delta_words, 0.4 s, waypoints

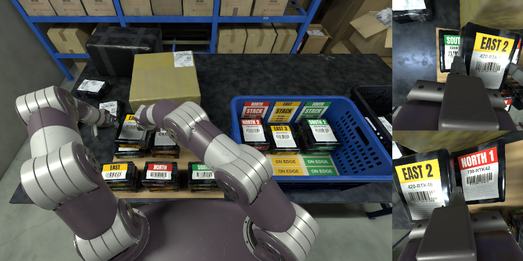R -210 704 494, -14 92 38, 99 14 1, 0. L -378 694 508, 17 91 37, 98 -13 -11, 0. Base. Head 0 55. Camera 898, 0 82 57, 100 0 0

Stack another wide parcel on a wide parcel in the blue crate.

R right 93 up 35 tipnear 3 ccw 1 tipleft 1 L right 104 up 29 near 2 tipnear 3 tipright 1 B500500500
